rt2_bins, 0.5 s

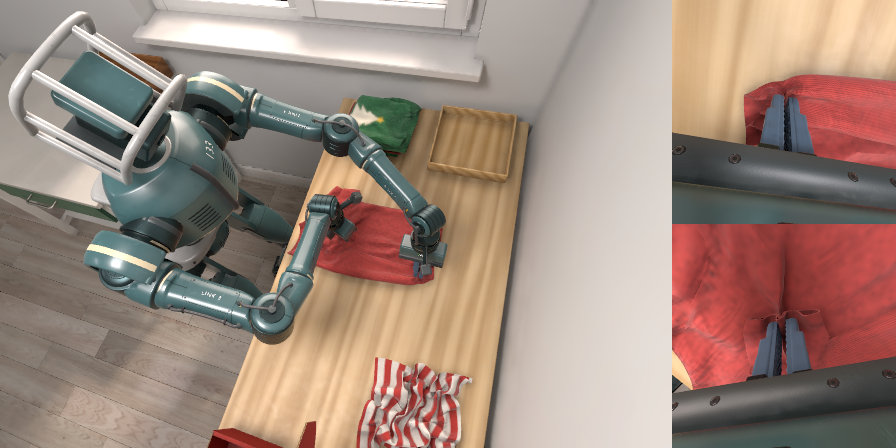R 369 90 17, 6 13 -99, 92 -39 1, 7. L 605 26 20, 1 -29 -96, -100 1 -1, 4. Base. Camera 627 -311 1045, -25 37 -89, 94 29 -14

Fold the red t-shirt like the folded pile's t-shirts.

0 127 119 148 133 128 130 237 130 122 142 125 122 130 249 128 128 128
